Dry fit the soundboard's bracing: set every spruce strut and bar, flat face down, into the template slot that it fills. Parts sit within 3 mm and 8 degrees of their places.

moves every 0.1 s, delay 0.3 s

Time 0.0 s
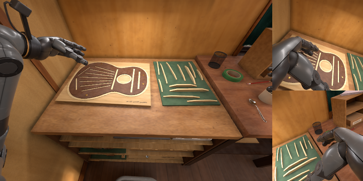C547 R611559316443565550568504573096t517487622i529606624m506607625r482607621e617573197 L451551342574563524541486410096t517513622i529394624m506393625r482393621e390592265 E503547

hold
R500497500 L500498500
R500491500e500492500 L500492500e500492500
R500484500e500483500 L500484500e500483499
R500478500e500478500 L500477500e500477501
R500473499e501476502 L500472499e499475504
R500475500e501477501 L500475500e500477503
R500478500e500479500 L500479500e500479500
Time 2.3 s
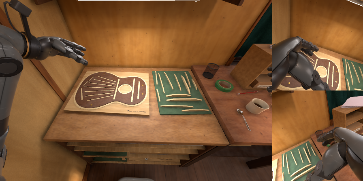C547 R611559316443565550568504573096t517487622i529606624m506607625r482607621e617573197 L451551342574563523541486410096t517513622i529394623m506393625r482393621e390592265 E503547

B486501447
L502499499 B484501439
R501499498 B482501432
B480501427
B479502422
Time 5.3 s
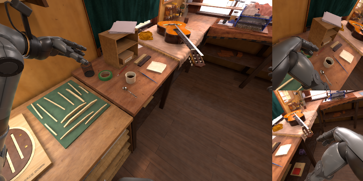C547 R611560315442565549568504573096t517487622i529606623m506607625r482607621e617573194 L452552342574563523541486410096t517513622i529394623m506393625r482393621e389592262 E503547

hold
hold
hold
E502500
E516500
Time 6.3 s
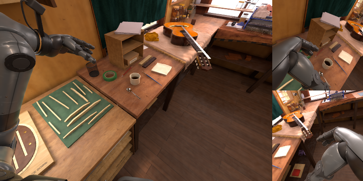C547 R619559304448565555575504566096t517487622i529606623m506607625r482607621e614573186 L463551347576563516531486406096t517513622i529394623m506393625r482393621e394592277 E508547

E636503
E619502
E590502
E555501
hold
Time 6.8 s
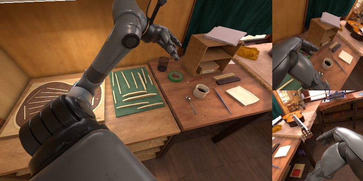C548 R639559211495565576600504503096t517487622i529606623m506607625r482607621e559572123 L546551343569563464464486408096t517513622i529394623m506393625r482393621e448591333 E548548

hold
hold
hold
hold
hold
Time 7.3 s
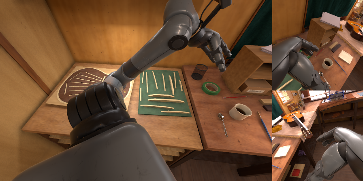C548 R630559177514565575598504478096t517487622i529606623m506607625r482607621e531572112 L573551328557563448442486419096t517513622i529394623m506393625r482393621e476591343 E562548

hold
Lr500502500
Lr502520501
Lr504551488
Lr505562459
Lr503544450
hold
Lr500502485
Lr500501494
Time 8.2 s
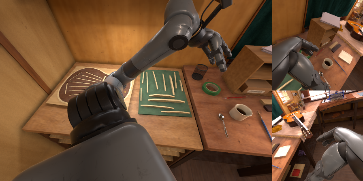C548 R630559177514565575598504478096t517487622i529606623m506607625r482607621e530572112 L573551328557563448442486420096t517513622i529394623m506393625r487454596e476591343 E562548

Lt500498501i500502501m500503500r500499495
L499502501t500492502i499508501m500508500
L498504503t500489502i499511501m500512500
Lt500490501i499512500m500512500
L499501501t500488500i499511500m500512500
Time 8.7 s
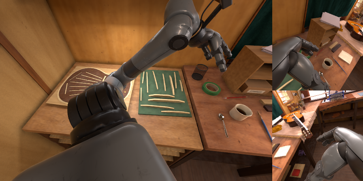C548 R630559177514565575598504478096t517487622i529606623m506607625r482607621e530572112 L573551328557563448442486420096t517512622i529395624m506395625r487460568e476591343 E562548

Lt500490500i499512500m500512500
Lt500490500i499512500m500512500
Lt500489500i499511500m500512500
Lt500490500i499512500m500512500
L500500500t500491500i499512500m500512500
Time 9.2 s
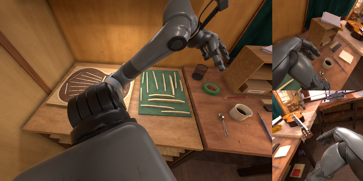C548 R630559177514565575598504478096t517487622i529606623m506607625r482607621e530572112 L573552329557563448442486420063t517494624i527415625m506414625r487460567e475592342 E562548

L501502503501499500500t500491500i499505500m500505500
L502507511502497501500t500490500i500505500m500505500e500505497
L502515521503494502500t500498499e502510493
L502523530504492504500t501489497i499509498m500509498r500500498e501515489
L501532537506489506500t500497500i500501500m500502500r500501500e501518486
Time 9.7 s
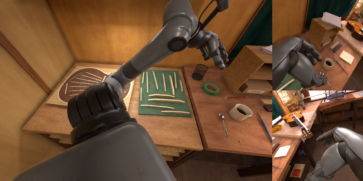C548 R630559177514565575598504478096t517487622i529606623m506607625r482607621e530572112 L573553330558564449443487419034t517480624i526430625m506429625r487460567e475592342 E562548

L498541542508487508500t500491499i500504499m500503499r500500499e500521482
L493549542509487511500t499503501i500497501m500497501r500500501e500523479
L488555540510486515500t499502500e500524476
L483560536510486518500t500503501e500523473
L478562530510487521500e499523471
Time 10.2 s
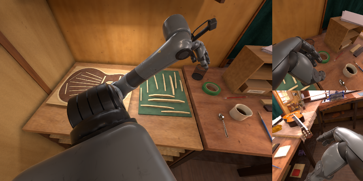C548 R630559177514565575598504478096t517487622i529606623m506607625r482607621e530572112 L573569349558574467460491409019t517470623i525436624m506435624r487460566e475601336 E562548

L474560521510489522500e499521471
R500500500 L472555513509490522500e499519472
L473548507508492522500e499516474
L475540502507494521500e500512476
L479531498506496518500e499509480
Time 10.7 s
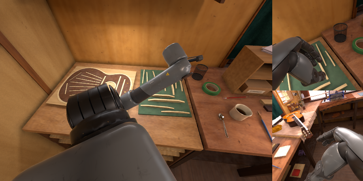C548 R630559177514565575598504478096t517487622i529606623m506607625r482607621e530572112 L562602367533594493484498401024t517473624i525433625m506433625r487460567e475613321 E562548

L484522497504497513500e499507485
L489514497502498509500e500504490
L495507499e501502495
hold
hold
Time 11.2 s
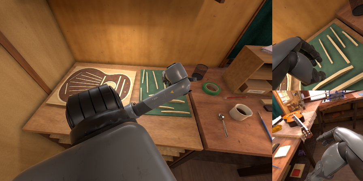C548 R630559177514565575598504478096t517487622i529606623m506607625r482607621e530572112 L550620368503600505492505400024t517473624i525433625m506433625r487460567e474619310 E562548

L500499500
hold
hold
L498506502
L497513504
L496522506
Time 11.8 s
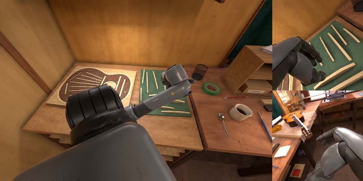C548 R630559177514565575598504478096t517487622i529606623m506607625r482607621e530572112 L549621368501600505493505400024t517473624i525433625m506433625r487460567e475620308 E562548

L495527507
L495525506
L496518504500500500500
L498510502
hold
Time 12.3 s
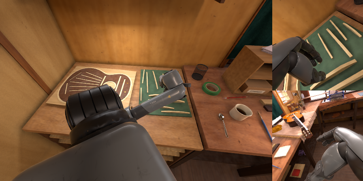C548 R630559177514565575598504478096t517487622i529606623m506607625r482607621e530572112 L547631370501600505493505400024t517473624i525433625m506433625r487460567e471620306 E562548

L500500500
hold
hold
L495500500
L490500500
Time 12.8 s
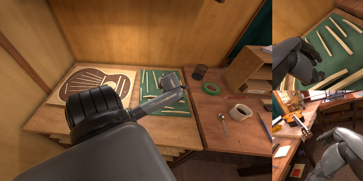C548 R630559177514565575598504478096t517487622i529606623m506607625r482607621e530572112 L546634371501600505493505400024t517473624i525433625m506433625r487460567e469621304 E562548

L487499500
L487499500
L492500500
hold
hold
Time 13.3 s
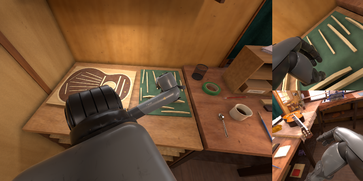C548 R630559177514565575598504478096t517487622i529606623m506607625r482607621e530572112 L542634371501600505493505400024t517473624i525433625m506433625r487460567e466620303 E562548

L499500494t500499500i500501500
L497500486m500502500
L495500476500501500500
L493499470500502500500e483499485
L492499467500502500500e481498484
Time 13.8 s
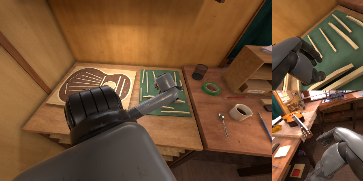C548 R630559177514565575598504478096t517487622i529606623m506607625r482607621e530572112 L541634369501600505493505400023t517473624i525434625m506433625r487460567e464620302 E562548

L492500467500502500500
L494500473499502500500
L496500481
L497500490
hold
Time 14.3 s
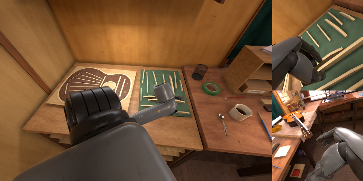C548 R630559177514565575598504478096t517487622i529606623m506607625r482607621e530572112 L537635353501600505489505401021t517472624i525434625m506435625r487460567e456620294 E562548

L500501500
hold
hold
hold
L499513499500501500500
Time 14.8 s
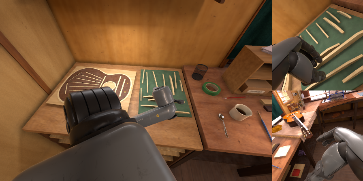C548 R630559177514565575598504478096t517487622i529606623m506607625r482607621e530572112 L536635349501600505489505401021t517472624i525434625m506435625r487460567e454620290 E562548

L499525497
L499524497
L500515499
L500511500
L500512500
L500511500
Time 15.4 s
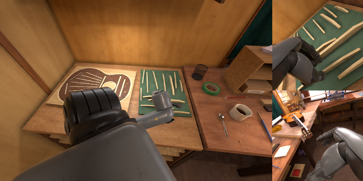C548 R630559177514565575598504478096t517487622i529606623m506607625r482607621e530572112 L536641349501600504488504401021t517472624i525434625m506435625r487460567e451619288 E562548

L500508500
L500505500
hold
hold
hold
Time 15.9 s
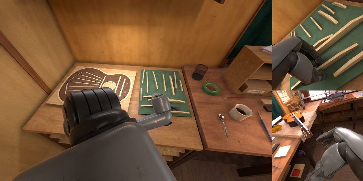C548 R630559177514565575598504478096t517487622i529606623m506607625r482607621e530572112 L536647349501600505488505401021t517472624i525434625m506435625r487460567e450619287 E562548

L500501501
L500498500
hold
L500498500
L499499500
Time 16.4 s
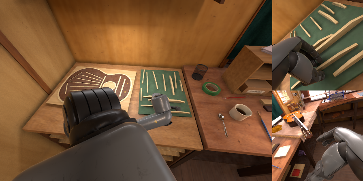C548 R630559177514565575598504478096t517487622i529606623m506607625r482607621e530572112 L536647349501600504488504401021t517472623i525434625m506435625r487460567e450619287 E562548

L500499500
L500500501
hold
hold
L500500501
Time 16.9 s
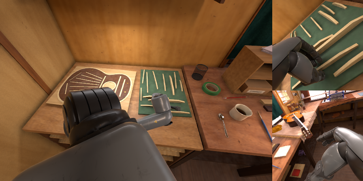C548 R630559177514565575598504478096t517487622i529606623m506607625r482607621e530572112 L536647349501600504488505401021t517472624i525434625m506435625r487460567e450619287 E562548

Le498499504
hold
hold
Lt500497500i500503500m500503500
Lt500495500i499506500m500505500
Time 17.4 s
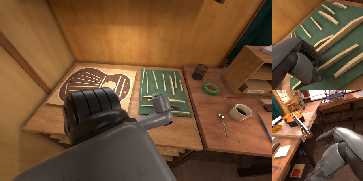C548 R630559177514565575598504478096t517487622i529606623m506607625r482607621e530572112 L536647349501600505488505401021t517472624i525434625m506435625r487460567e450619287 E562548

Lt500495500m500505500
Lt500495500i499506500m500505500
Lt500495500i499506500m500505500
Lt500495500i499506500m500505500
Lt500495500i499506500m500505500
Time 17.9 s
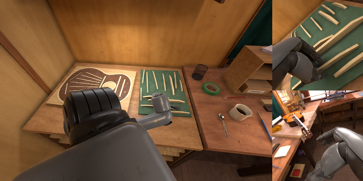C548 R630559177514565575598504478096t517487622i529606623m506607625r482607621e530572112 L536647349501600505488505401013t517468624i525439625m506439625r487460567e450619288 E562548

Lt500500499i500502500m500506500
Lt500494498i500504498m500502499
Lt501488496i500506497m500503497r500500497
L500499500t502483495i499507497m500504497
L500495500t502485495m500505497r500500497
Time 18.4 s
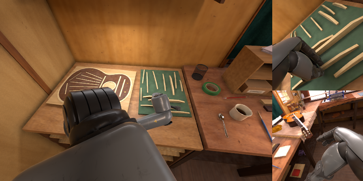C548 R630559177514565575598504478096t517487622i529606623m506607625r482607621e530572112 L536646349501600505488505401004t517466624i524445626m506445626r487460567e450619288 E562548

L500489500r500500497
L498481503i499508497r500500497
L493476507r500500497
L483476515500501500500
L472479524r500500497
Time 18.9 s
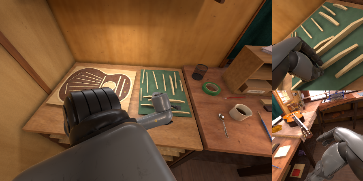C548 R630559177514565575598504478096t517487622i529606623m506607625r482607621e530572112 L536644349501600505488505401002t517463624i524445625m506445624r487460563e450619288 E562548

L461487531500501501500
L454494535e472486499
L451497536501501501500r500499499e470484497
L450499536501502501500e473484495
L449500535e476485495
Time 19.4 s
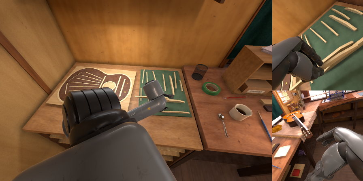C548 R630559177514565575598504478096t517487622i529606623m506607625r482607621e530572112 L525633359501600504486504401002t517464623i524445625m506445624r487460559e446617290 E562548

L448500534501501501500r500499499
L448500533501502501500
L447500532500502501500
L446500529500502501500
L445500527
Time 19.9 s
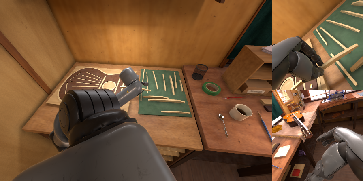C548 R630559177514565575598504478096t517487622i529606623m506607625r482607621e530572112 L498633378500600505484505401002t517463623i524445625m506445624r487459557e432608288 E562548

L444499525501502501500
L443499524
L442500522500502501500
L441500519500502501500
L440499517501502501500
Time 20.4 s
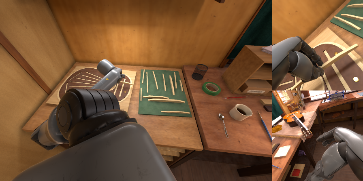C548 R630559177514565575598504478096t517487622i529606623m506607625r482607621e530572112 L472633393500600505480505402002t517463623i524445625m506445624r487458557e423600288 E562548

L441500515
L440500514500501501500
L440500512500502501500
L446500510
L452501508500501501500
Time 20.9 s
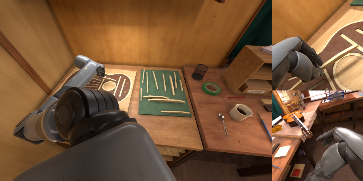C548 R630559177514565575598504478096t517487622i529606623m506607625r482607621e531572112 L440632404499600506476505403002t517463623i524445625m506445624r487458557e416590290 E562548

L462502506
L472505504
L484509502
L494511500
L499507499
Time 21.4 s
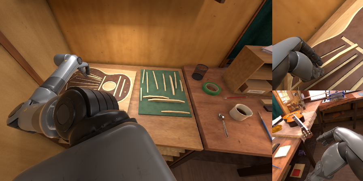C548 R630559177514565575598504478096t517487622i529606623m506607625r482607621e531572112 L412633410499600506473505404002t517463623i524445625m506445624r487458557e413583296 E562548

hold
hold
L500500500
L500501500
L503505499501501497500
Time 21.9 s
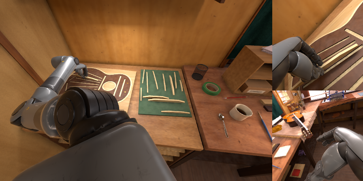C548 R630559177514565575598504478096t517487622i529606623m506607625r482607621e530572112 L406637411499600506473505404002t517463623i524445625m506445624r487458557e414584297 E562548

L506509498502502495500
L505509498501502496500
L502508499
L501507501500499500500
L501506501500498500500
hold
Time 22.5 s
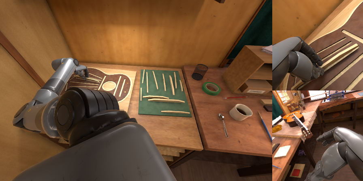C548 R630559177514565575598504478096t517487622i529606623m506607625r482607621e530572112 L408640410503600508472508404002t517463623i524445625m506445624r487458557e414586297 E562548

hold
hold
hold
hold
hold
hold
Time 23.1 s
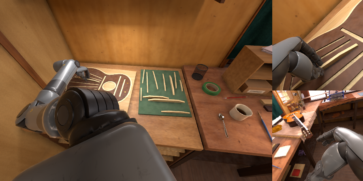C548 R630559177514565575598504478096t517487622i529606623m506607625r482607621e530572112 L408642411504600507473508404002t517463623i524445625m506445624r487458557e415587297 E562548

L500501501500500499500
L501502502499501498500
L501502502
R500500500 L500502501
R500500500
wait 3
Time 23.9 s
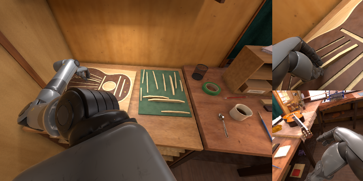C548 R630559177514565575598504478096t517487622i529606623m506607625r482607621e530572112 L408643411505600507472508404002t517464623i524445625m506445624r487458557e416587298 E562548

R500500500
L500501500
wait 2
L500501500499500500500t501493498i500504498m500503499
Lt500501500i500501500m500501500
Li500499500m500499500
L499501499t500502500i500499500m500498500
Lt500502500i500498500
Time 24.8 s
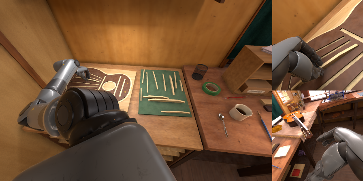C548 R630559177514565575598504478096t517487622i529606623m506607625r482607621e530572112 L408643411505600506472507404002t517463623i524445625m506445624r487458557e416587299 E562548

Lt500504500i500497500m500497500
Lt500507500i501492499m500495499r500501504
Lt500508500i501495499r500502506
Lt500507501m500497500r500501507
L500496500t500506501r500500506
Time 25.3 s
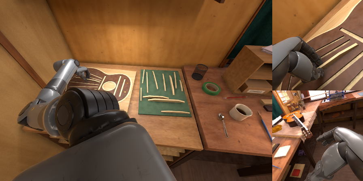C548 R630559177514565575598504478096t517487622i529606623m506607625r482607621e530572112 L408643411505600506472507404007t517465623i524442625m506442625r487458557e415587299 E562548

L500490500i500501500r500500504
L505484503t500500501
L514481507t500496500
L528484510500499500500
L542489513
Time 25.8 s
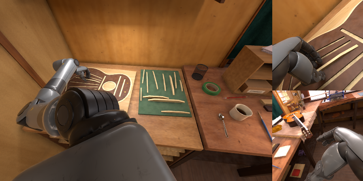C548 R630559177514565575598504478096t517487622i529606623m506607625r482607621e530572112 L408641411505600506473507404020t517473624i525437624m506437625r487460565e415586298 E562548

L553495514500499500500
L561499514500499500500
L564500513500498500500
L565500512
L565500508501498500500
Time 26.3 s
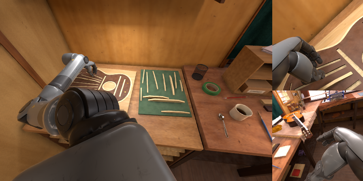C548 R630559177514565575598504478096t517487622i529606623m506607625r482607621e530572112 L425634416505600505474506404016t517470624i525438624m506437625r487460566e416586301 E562548

L565501504
R500500500 L565501500500498500500e518512514
L564500496500497500500e518512514
L564500491500497500500
L564500485500497500500
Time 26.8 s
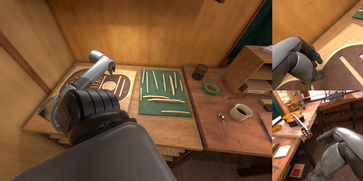C548 R630559177514565575598504478096t517487622i529606623m506607625r482607621e530572112 L460634421504600505477506403016t517470624i525438624m506437625r487460566e424594308 E562548

L562500479500498500500
L560501474500498500500
L557500469500497500500
L554500464500497500500e519512501
L551500460500498500500e518511500
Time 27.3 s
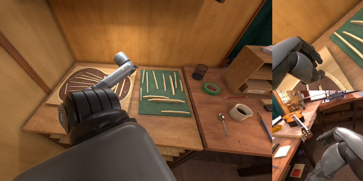C548 R630559177514565574598504478096t517487622i529606623m506607625r482607621e530572112 L494634414503600505483506402016t517470624i525438624m506437625r487460566e435601314 E562548

L549500457499498500500e520512499
L547500455499498500500e521513498
L545500453e522513497
L542500451499499500500e523513496
L541500449499498500500e526513496
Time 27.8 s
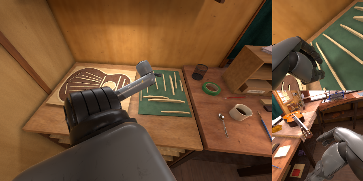C548 R630559177514565575598504478096t517487622i529606623m506607625r482607621e530572112 L522634394502600505488506401016t517470624i525438624m506437625r487460566e446609314 E562548

L540500448e528512495
L540500446499499500500e530512494
L536501448499499500500e530511492
L531503453499499500500e528510491
L526506459499499500500e523508490
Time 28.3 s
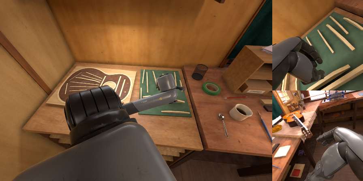C548 R630559177514565574598504478096t517487622i529606623m506607625r482607621e530572112 L543634370501600505491505401016t517470624i525438624m506437625r487460566e459615312 E562548

L521509466e518506490
L514511475e511504491
L508513484e504503493
L503510492e500501496
L501505497
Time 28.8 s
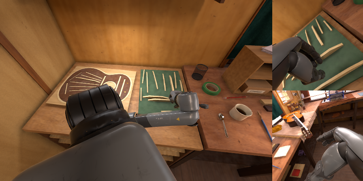C548 R630559177514565575598504478096t517487622i529606623m506607625r482607621e530572112 L561637343500600505493505400016t517470624i525438624m506437625r487460566e473620307 E562548

L500501500
hold
hold
L500503500
L499507501
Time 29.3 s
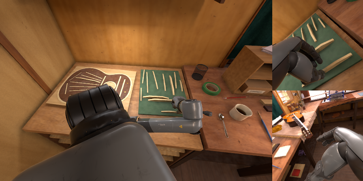C548 R630559177514565575598504478096t517487622i529606623m506607625r482607621e530572112 L563641338500600505493505400016t517470624i525438624m506437625r487460566e474621305 E562548

L499511501
L500513501
L500511500
hold
hold
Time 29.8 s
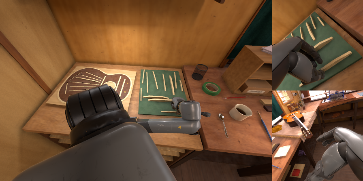C548 R630559177514565575598504478096t517487622i529606623m506607625r482607621e530572112 L563644339500600505493505400016t517470624i525438624m506437625r487460566e473621304 E562548

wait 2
Lt500496500i500502500m500503500
L499500500500499500500t500495500i500504500m500505500
Lt500495500m500505500
L500500500t500495500i500504500m500505500
Lt500495500i500504500m500505500
